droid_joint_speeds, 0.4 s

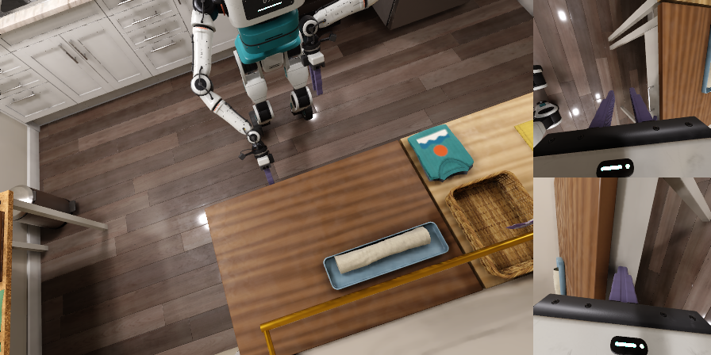R joints 61 27 -92 58 17 -32 -13, 729 -229 736, 78 0 -62, -62 0 -78, 0. L joints 103 32 -102 124 71 -81 5, 442 92 942, 43 0 -90, 90 0 43, 36. Torso joints 347. Base. Camera 1152 -217 1976, -37 -2 -93, 30 94 -14

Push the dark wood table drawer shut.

[-0.05, 0.14, 0.04, 0.30, -0.13, -0.15, 0.09, 1.00, 0.01, 0.00, 0.00, 0.02, 0.00, -0.01, 0.02, 0.72, 0.000, 0.000, 0.000, 0.000]
